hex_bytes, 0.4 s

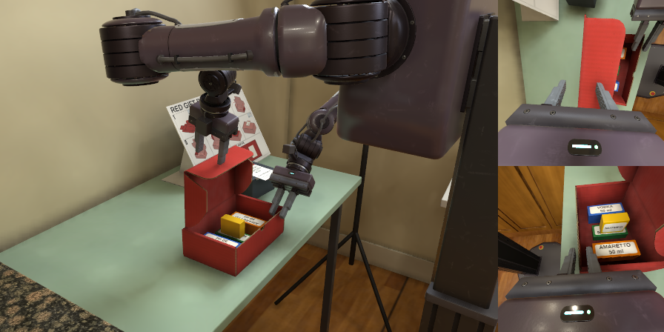R 84 556 1015, -41 64 -65, -85 -1 53, 20. L -89 387 1000, -12 95 28, 82 25 -52, 58. Base. Camera 632, 1 39 92, 100 -1 0

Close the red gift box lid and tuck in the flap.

8027FC7FB800800800FDD80080080080080080078E800800800
